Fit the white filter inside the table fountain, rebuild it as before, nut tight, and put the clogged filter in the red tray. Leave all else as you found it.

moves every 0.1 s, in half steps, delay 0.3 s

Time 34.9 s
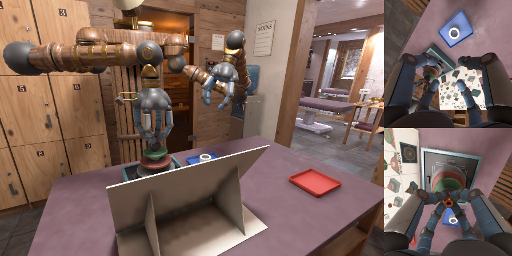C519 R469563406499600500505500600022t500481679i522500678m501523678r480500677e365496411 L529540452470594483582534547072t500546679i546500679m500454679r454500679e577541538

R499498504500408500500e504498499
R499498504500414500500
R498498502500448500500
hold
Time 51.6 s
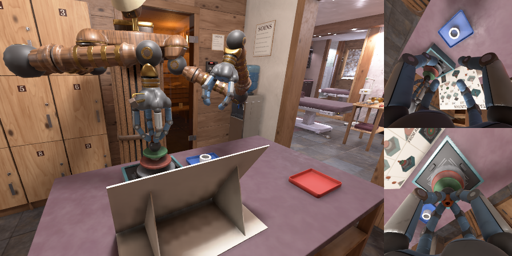C519 R469562406500600500445500583021t500479677i520501677m500520677r479500678e365497411 L529540452470594483582534547072t500546679i546500679m500454679r454500679e577541537

R496496501500486498500
Re502494500
hold
hold
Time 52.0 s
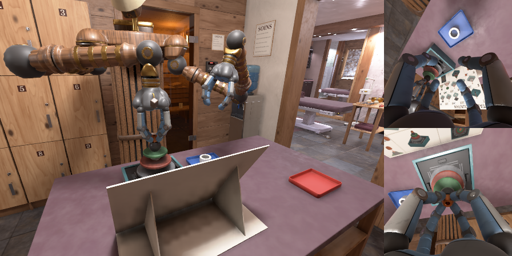C519 R469562406500600500413500549021t500479678i520501677m500520677r479500678e365498411 L529540452470594483582534547072t500546679i546500679m500454679r454500679e577541537

Rt500512494i482499490m500483490r519499489
Rt500504498i495500497m500495497r506500497
R498496500500502500500t500499500i501500500m500501500r499500500
R498496500500508500500t500499500i501500500m500501500r499500500
R496498501500540500500t500498500i501500500m500501500r499500500
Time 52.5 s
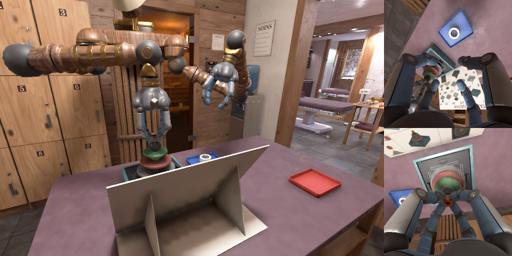C519 R469562406500600500412500548022t500479678i520501677m500520677r478500678e364497411 L529540452470594483582534547072t500546679i546500679m500454679r454500679e577541537

R496498501500576500500t500498499i502500499m500501499r499500499e504502499
R498498502500592500500t500498499m500502499r499499499
R498498502500592500500i502500500r499499499e506500499
R498500502500590500500
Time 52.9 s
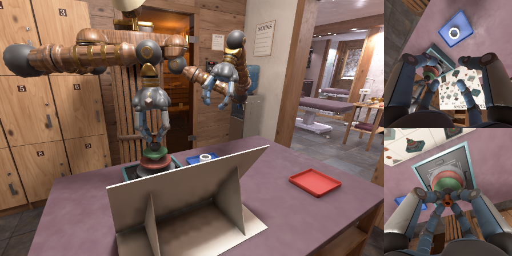C519 R469562406500600500425500566027t500476678i522501678m500523678r475501679e364497411 L529540452470594483582534547072t500546679i546500679m500454679r454500679e577541537

R496498501500592500500
R496498503500592500500i501500500e504502499
R496498503500590500500t500499501i502500501m500501501r499500501
R498498502500590500500e506498499
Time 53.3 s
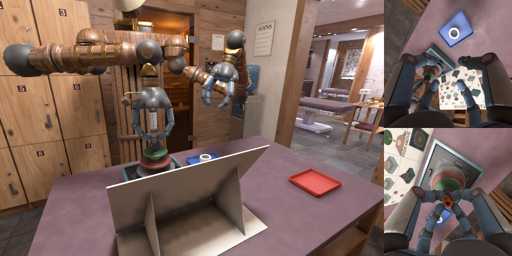C519 R469562406500600500478500598030t500475677i524501677m500525677r474500678e365497411 L529540452470594483582534547072t500546679i546500679m500454679r454500679e577541537

R498500500500590500500
R498498500500590500500t500499500i502500500m500501500
R496498503500592500500t500499501i502499501m500501501r499500500e502502500
R496498503500592500500
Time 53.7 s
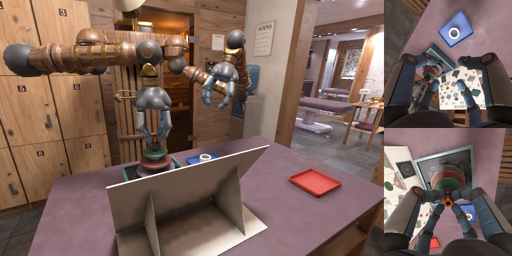C519 R469562406500600500555500584032t500474678i525501678m500526678r473500679e365497411 L529540452470594483582534547072t500546679i546500679m500454679r454500679e577541537

R496498501500590500500e502500500
R498500500500590500500t500499500m500501500
R498498500500590500500
R496498503500590498500e502502500
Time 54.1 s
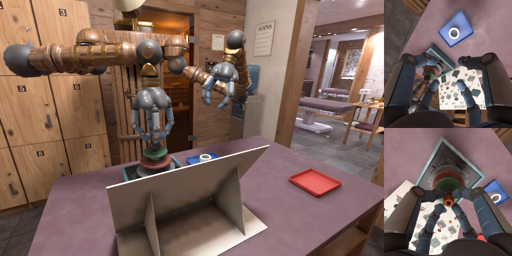C519 R469562406499600500596500527035t500473679i527500679m500527679r472500679e365497411 L529540452470594483582534547072t500546679i546500679m500454679r454500679e577541537

R496498503500590498500
R496498503500590500500e502498500
R498498502500592500500
R498498500500592500500
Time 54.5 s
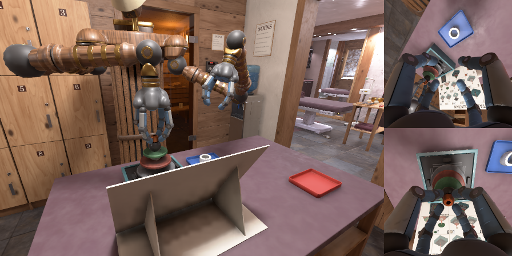C519 R469562406500600500591500459036t500472679i527500679m500528679r472500679e365497411 L530540452470594483582534547072t500546679i546500679m500454679r454500679e577541537

R496500501500590500500e500504500
R496498501500590498500
R496496503500590498500e500504500
R496498503500590500500
